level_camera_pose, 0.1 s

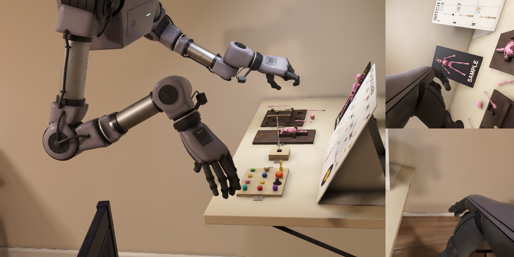R -7 562 1313, -2 97 24, 69 19 -70, 96, tips 15 -12 123, 26 105 124, 5 106 125, -16 106 122, -40 102 103. L 278 580 2112, 48 77 42, -83 23 51, 38, tips 15 -7 122, 24 -77 111, 5 -43 74, -11 -40 67, -27 -37 59. Base. Camera 724, -3 32 95, 99 11 0
R498640578498597524569519430096t500500500i500500500m500500500r500500500l500500500 L570645778548577542417523551038t500500500i500500500m500500500r500500500l500500500 B500500500

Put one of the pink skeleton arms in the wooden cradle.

L574647780540583539414519547026t500491486i499510499
